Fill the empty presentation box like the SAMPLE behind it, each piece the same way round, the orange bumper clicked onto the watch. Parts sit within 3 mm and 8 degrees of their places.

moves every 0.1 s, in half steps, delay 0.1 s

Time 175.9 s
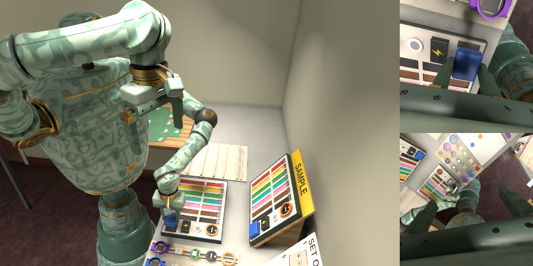C533 R472576366503600498435500424110e400538362 L465705416500600500401500517043e500629477

hold
hold
hold
L500504500
L500510500500498500500
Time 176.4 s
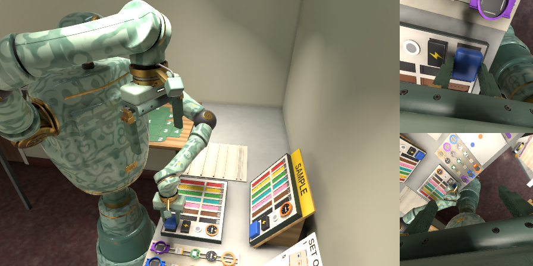C533 R472576366503600498435500424110e400538362 L465708416500600499401500517043e499630477

L500514500
L500514500
L500512500
L498510501
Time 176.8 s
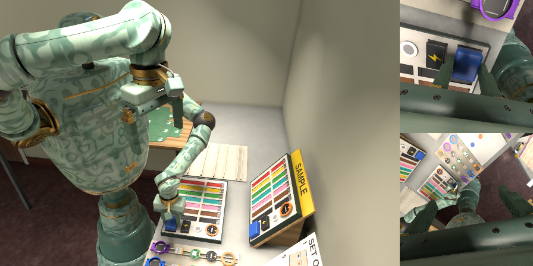C533 R472576366503600498435500424110e400538362 L465710416500600500401500516043e498632477

hold
hold
L500500500
hold
hold
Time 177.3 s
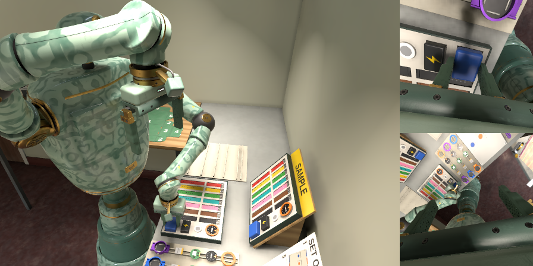C533 R472576366503600498435500424110e400538362 L465712416500600499401500516043e498633477

L500500500
L500504500500500500510
L500504500500500500506
L498500501
hold
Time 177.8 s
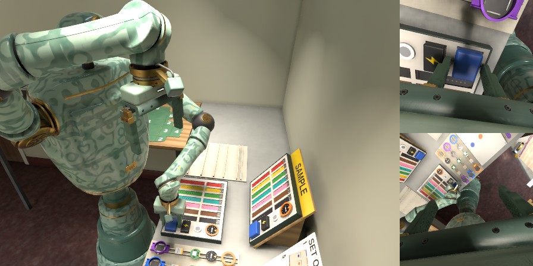C533 R472576366503600498435500424110e400538362 L465713416500600500401500516049e497633477

hold
hold
L500486500
L501470502
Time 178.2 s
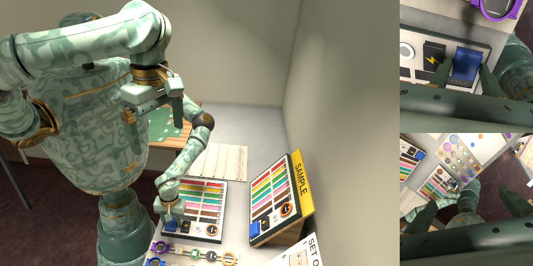C533 R472576366503600498435500424110e400538362 L465712416500600500401500516049e497633477

L503452508
L506440518
L513430542
L523428567500500500540
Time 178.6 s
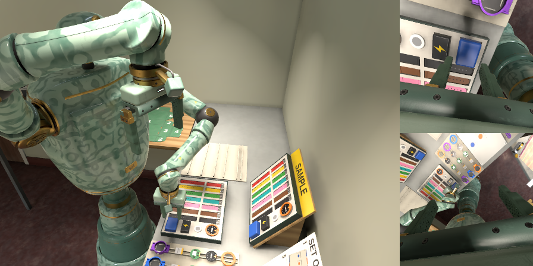C533 R472576366503600498435500424110e400538362 L466701419500600499401500516049e502628479

L529434585502500499540
L531444591503500500540
L532450595503500500525
L533456594
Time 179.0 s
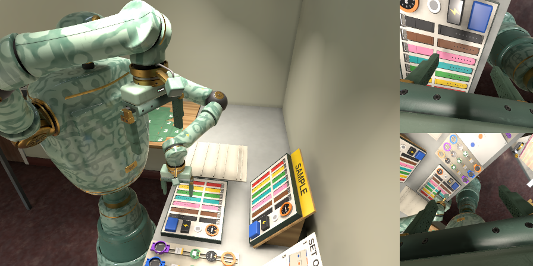C533 R472576366503600498435500424110e400538361 L472689434500600499401500516093e511617493

L530464589
L527470582
L521478564
L515484546
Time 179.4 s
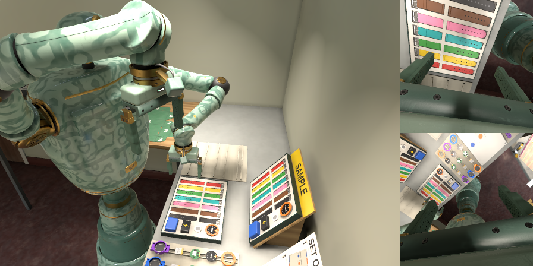C533 R472576366503600498435500424110e400538361 L478681453501600499401501516109e515610514

L508492524
hold
hold
hold
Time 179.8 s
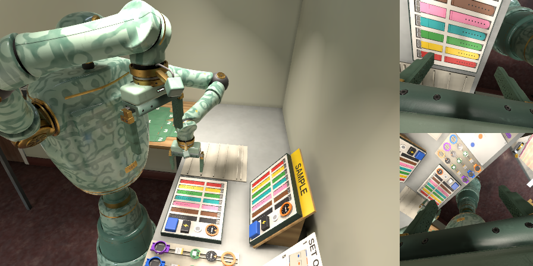C533 R472576366503600498435500424110e400538361 L481679459501600500401501516109e515608521

hold
hold
hold
hold
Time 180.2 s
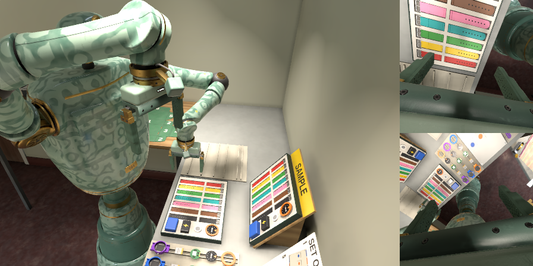C533 R472576366503600498435500424110e400538362 L481679459501600500401501516109e515608521

hold
hold
hold
hold
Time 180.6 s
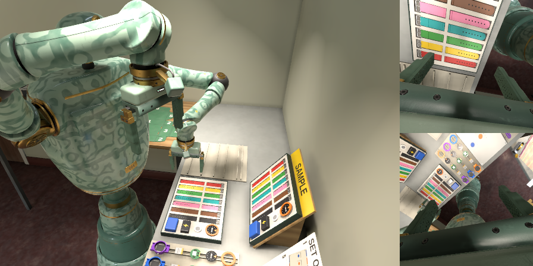C533 R472576366503600498435500424110e400538362 L481679459501600500401500516109e515608521

done
